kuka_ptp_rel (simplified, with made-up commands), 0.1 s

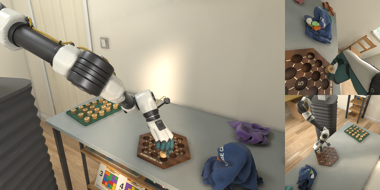R joints -37 66 85 40 -77 141, 130 -680 842, 0 0 -100, -69 -73 0, 15, tips 15 26 124, 15 67 126, 6 45 63, -10 42 56, -22 41 51. Torso joints 448. Base. Camera -492 -715 1359, 90 18 -40, 19 -98 -1

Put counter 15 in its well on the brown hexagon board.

PTP_REL {A1 0.58, A2 -0.67, A3 -0.44, A4 -0.63, A5 -0.13, A6 -0.47}
GRIP(0.6)
